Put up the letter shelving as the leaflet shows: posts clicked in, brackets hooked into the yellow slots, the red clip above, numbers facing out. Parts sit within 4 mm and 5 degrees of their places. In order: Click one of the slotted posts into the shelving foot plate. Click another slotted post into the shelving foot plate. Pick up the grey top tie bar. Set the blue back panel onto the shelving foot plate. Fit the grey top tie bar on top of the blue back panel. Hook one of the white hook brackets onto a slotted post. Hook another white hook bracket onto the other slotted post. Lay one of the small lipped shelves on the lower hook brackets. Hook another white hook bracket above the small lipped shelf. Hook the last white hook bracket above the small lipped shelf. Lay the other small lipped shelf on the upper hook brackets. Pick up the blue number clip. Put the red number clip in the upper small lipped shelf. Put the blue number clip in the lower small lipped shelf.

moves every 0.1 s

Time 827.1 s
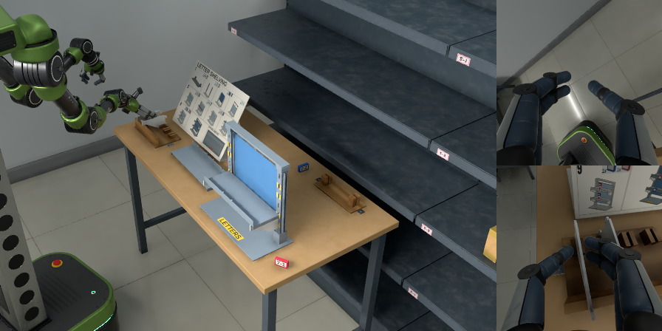C535 R389842844569566529547490412014t500484646i512515647m488515647e345781729 L315821888467584543593537499025t500522646i512480646m488480646e276786790

Rt500505500i500495500m500495500
Rt500505500i500495500m500495500
Rt500505500i500495500m500495500
Rt500505500i500495500m500495500
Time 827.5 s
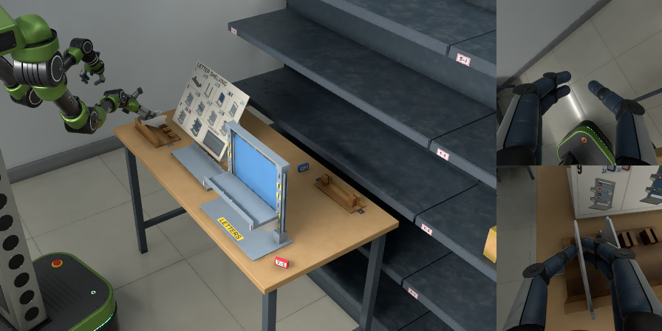C535 R389842844569566529547490412003t500489646i512510647m488510647e345781729 L315821888467584543593537499025t500522646i512480646m488480646e276786790

Rt500505500i500495500m500495500
R500497498t500503500i500495500m500495500
R500494498t500510495i500492496m500492496
R501488499t500521488i500485492m500484492
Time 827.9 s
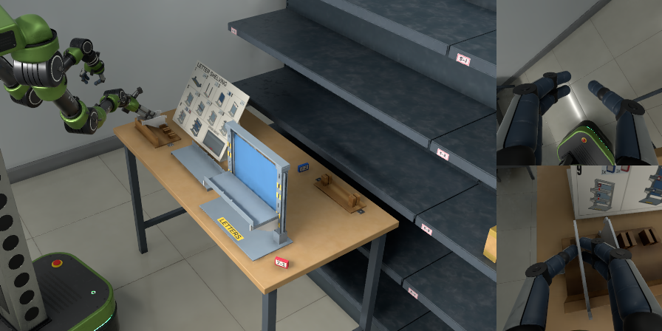C535 R389841844569566530547490412000t500492646i512507647m488507647e345781729 L315821888467584543593537499025t500522646i512480646m488480646e276786790

R501480499t500528481i500479487m500478487
R501475499t500526483m500479488
R501474499t500526484i500478489m500478488
R501478499i500478489
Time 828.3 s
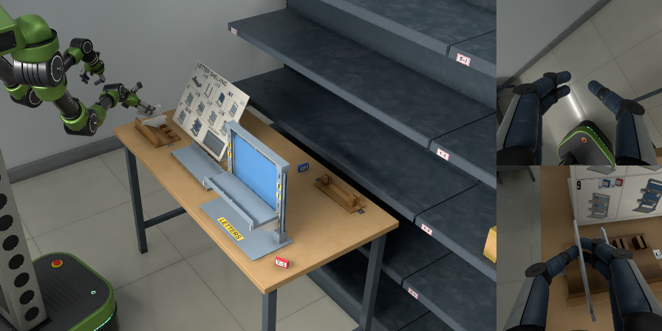C535 R389835844569566530547491412000t500493644i512507646m488507646e345782727 L315821888467584543593537499025t500522646i512480646m488480646e276786790

R500486499
R500493499
hold
hold
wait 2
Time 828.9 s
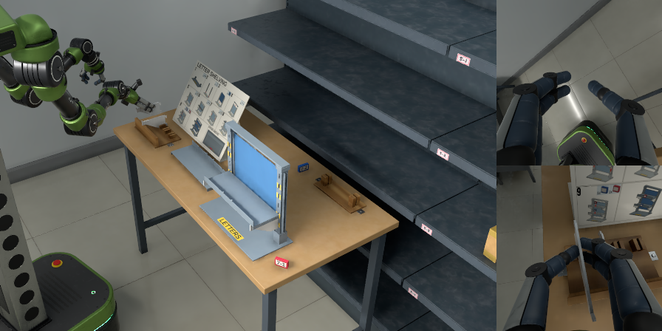C535 R389832844569566529547490412000t500493644i512507646m488507646e345782727 L315821888467584543593537499025t500522646i512480646m488480646e276786790

R503492494500501500500
R507485488501501500500
R512476479501502500500
R516470470502502500500
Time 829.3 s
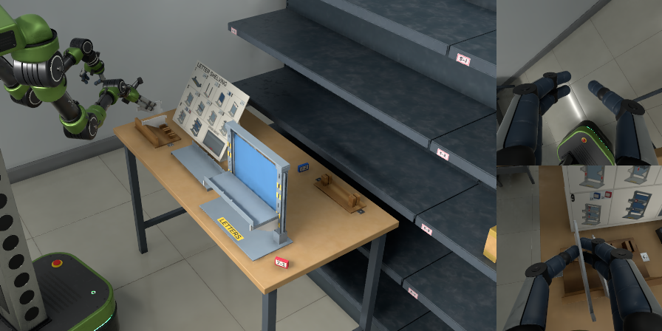C535 R391827840569566529546491411000t500493644i512507646m488507646e345784724 L315821888467584543593537499025t500522646i512480646m488480646e276786790

R521466460502503501500
R525466452
R528469445501502501500
R531474441500502501500
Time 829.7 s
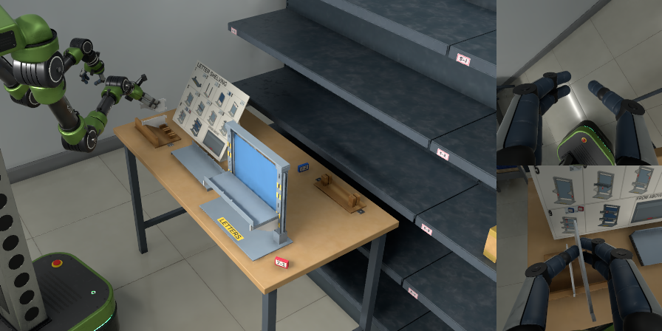C535 R399817825569566529544493410000t500493644i512507646m488507646e346790712 L315821888467584543593537499025t500522646i512480646m488480646e276786790

R533480438
R534485437499502501500
R535489436499502501500
R535492436499503501500
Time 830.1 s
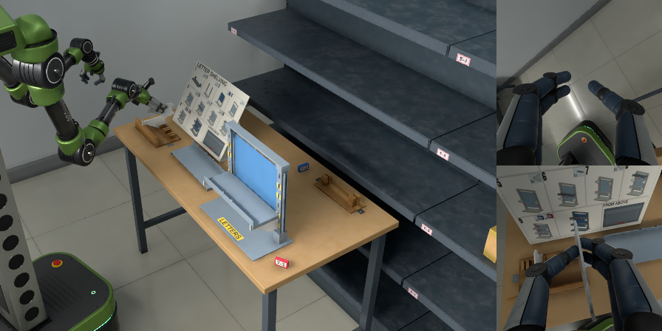C535 R410812805569568527542493410000t500493644i512507646m488507646e346795699 L315821888467584543593537499025t500522646i512480646m488480646e276786790

R535494436
R534494436499503500500
R534494436499503500500
R533493436499503501500
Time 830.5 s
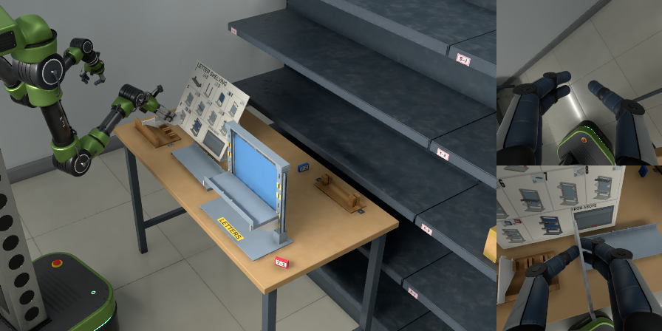C535 R421810785569568525540493409000t500493644i512507646m488507646e344797687 L315821888467584543593537499025t500522646i512480646m488480646e276786790

R533492436499503501500
R533491436499504501500
R533490436499504500500t500525485i500477488m500477487
R532489437499504500500
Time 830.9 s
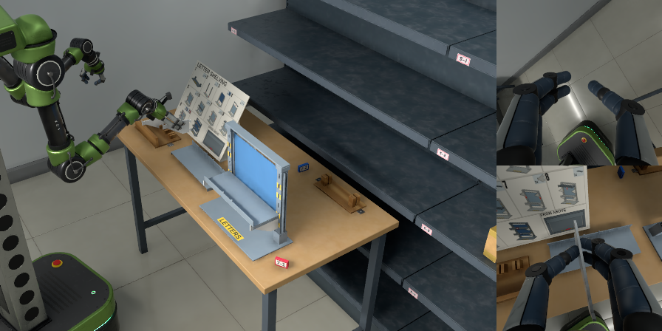C535 R431808764569569522537493407000t500493644i512507646m488507646e341798680 L315821888467584543593537499025t500522646i512480646m488480646e276786790

R531489436499504500500
R531489436499504500500
R531490436499504500500
R531490436498504499500
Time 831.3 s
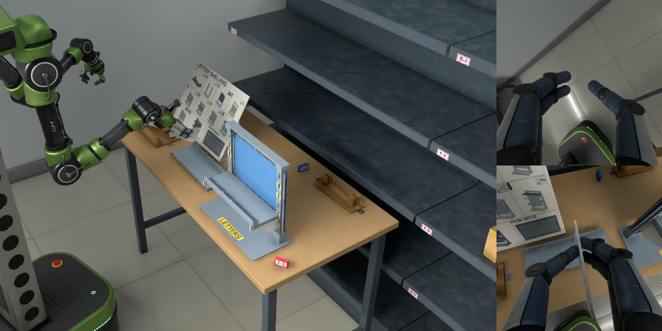C535 R441804744569569519533492406000t500493644i512507646m488507646e339798677 L315821888467584543593537499025t500522646i512480646m488480646e277786790

R531491435
R531491435499503500500
R531492435500503500500
R531492435500503500500
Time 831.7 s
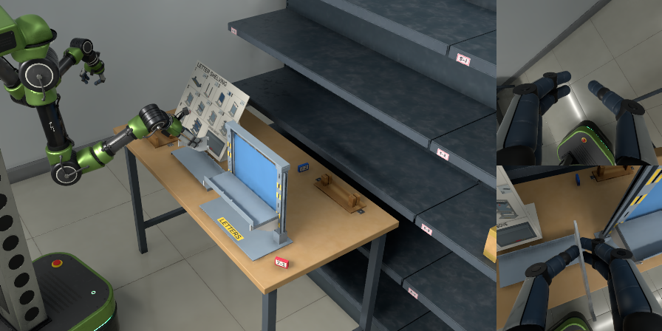C535 R451802723570569517531492405000t500493644i512507646m488507646e341798677 L315821888467584543593537499025t500522646i512480646m488480646e276786790

R531493435500503499500
R532493435500503499500
R532494436500503499500
R534493436500503499500
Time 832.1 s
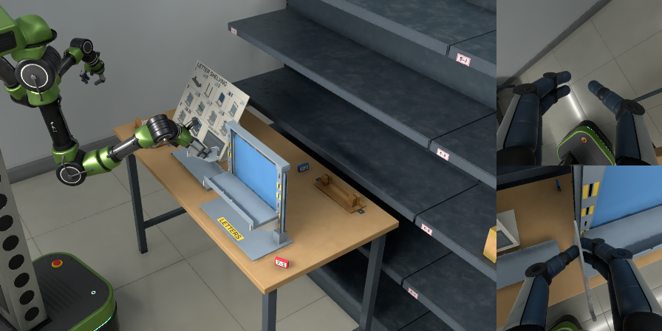C535 R462800703571569515528492404000t500493644i512507646m488507646e348797676 L315821888467584543593537499025t500522646i512480646m488480646e276786790

R535494437500503499500
R536494438500503499500
R537494439500503500500
R538493439500503500500
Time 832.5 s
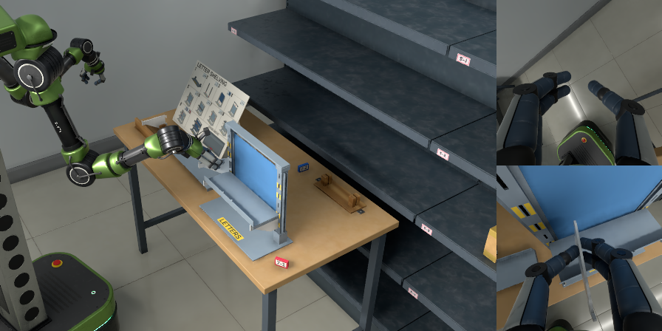C535 R474798683572568513525492404000t500493644i512507646m488507646e359795673 L315821888467584543593537499025t500522646i512480646m488480646e276786790

R540493440500503500500
R540493441
R541494442499503499500
R541494442
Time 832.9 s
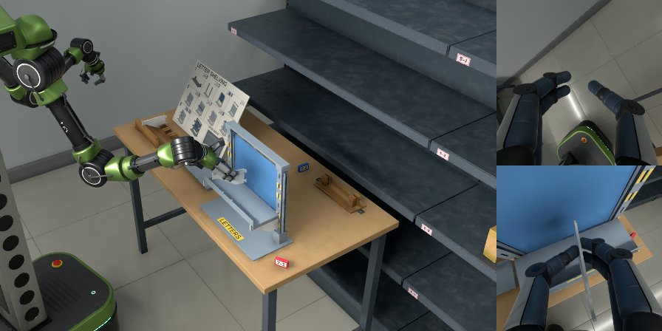C535 R487797664572568512523492403000t500493644i512507646m488507646e373790665 L315821888467584543593537499025t500522646i512480646m488480646e276786790

R540494442500503499500
R539494443
R535495446500503499500
R532495451
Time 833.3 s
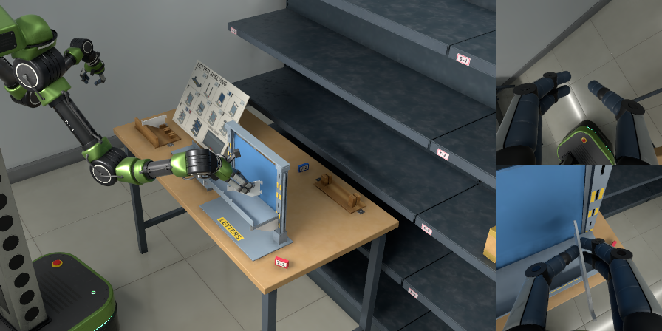C535 R500796646573568510521492402000t500493644i512507646m488507646e385782656 L315821887467584543593537499025t500522646i512480646m488480646e277786790

R529495465500502499500t500524486i500477487
R528496479
R524497493
R519497501
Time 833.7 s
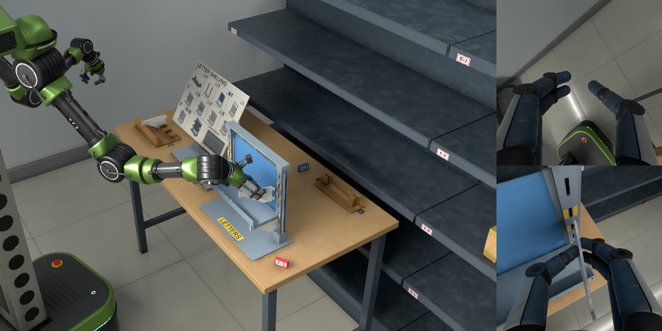C535 R509795639573567510520492402000t500493644i512507646m488507646e393775650 L315821887467584543593537499025t500522646i512480646m488480646e277785790

R512498504
hold
R501498501
hold
hold
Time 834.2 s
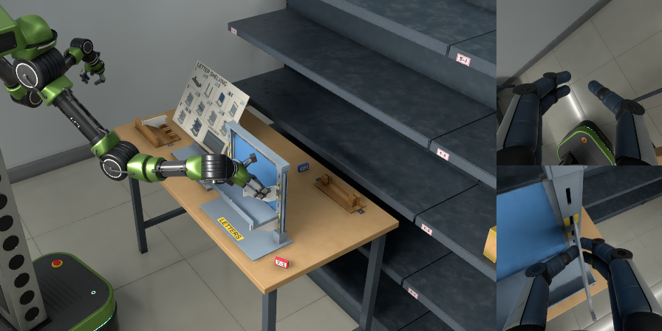C535 R511795639574567509519492402000t500493644i512507646m488507646e396773650 L315821887467584543593537499025t500522646i512480646m488480646e276786790

hold
hold
R498498501
hold
R497498501
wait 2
